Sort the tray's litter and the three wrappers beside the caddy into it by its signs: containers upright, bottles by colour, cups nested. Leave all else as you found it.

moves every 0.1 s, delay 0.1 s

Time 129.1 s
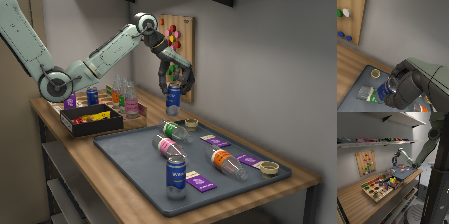C518 R499579571493600503594505534045t520523648i531588650m508587650r486552567e411567524

R454486526500495502500
R454487526499496502500
R454486526498497502500
R453487526498497502500
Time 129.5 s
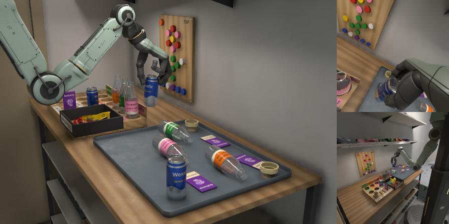C518 R481574581492600502592507539045t520523648i531588650m508587650r486552567e403569528

R454487528499497501500
R455488530499498500500
R457489532498499499500
R460490536499499498500
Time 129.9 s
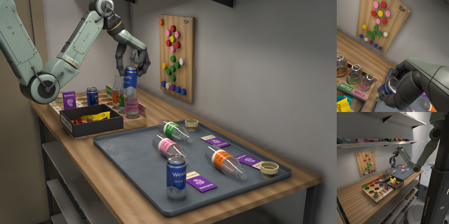C518 R461568593493600499591507541045t520523648i531588650m508587650r486552567e397569534

R463491540500499498500
R466493542500500498500
R468494544500501497500
R470496545501501497500
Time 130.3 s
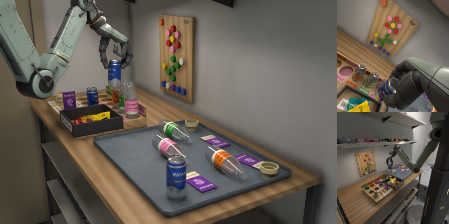C518 R445565611497600498591503541045t520523648i531588650m508587650r486552567e391567544

R472498546501501497500t500510499m501495499
R474500547502502497500
R475501548503502497500
R477504548503502498500
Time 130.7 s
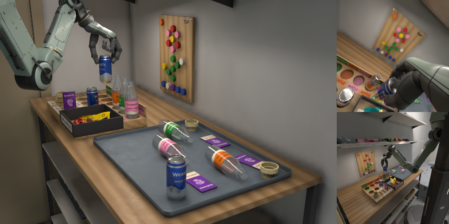C518 R433564632502600500592498538045t519523649i531587650m509587650r486552567e386563555

R478508548504503498500
R478513546504503499500
R478519542504503500500
R476527534503504501500
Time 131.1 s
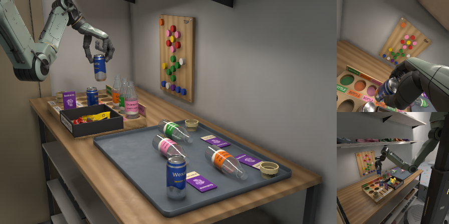C518 R422570655505600504594494533045t519523649i531587650m509587650r486552567e381557565

R474536524501504502500
R473541512499504503500
R474543503498504503500
R480537498497503502500
